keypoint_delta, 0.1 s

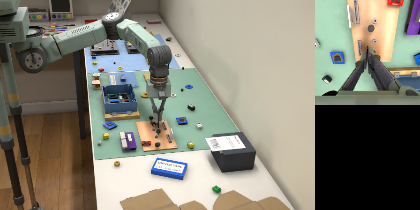R 17 750 1285, 0 100 0, -99 0 -15, 2. Base. Camera 1578, 1 48 88, 100 -2 0

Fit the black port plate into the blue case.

R500490500496500499504500501 B500500500
